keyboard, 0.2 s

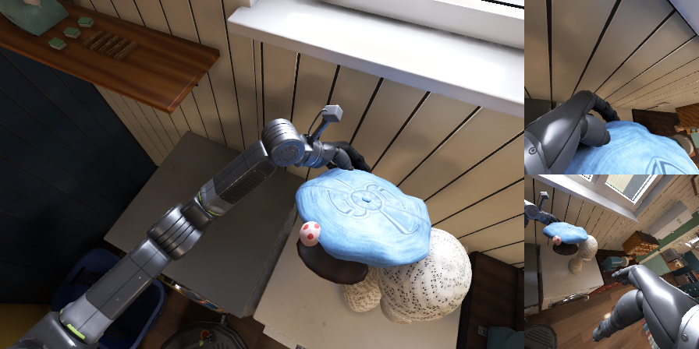R -61 195 -212, 0 100 0, 95 0 32, 96, tips 15 -12 123, 21 106 124, 4 106 125, -13 107 122, -28 104 102. L 218 517 266, 73 43 -54, -37 -42 -83, 7, tips 14 -32 125, 24 -53 125, 7 -57 126, -10 -42 59, -22 -40 53. Camera 1803, -2 88 47, 100 2 0

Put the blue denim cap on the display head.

L> d36 r14 s26 q2 j1 x7
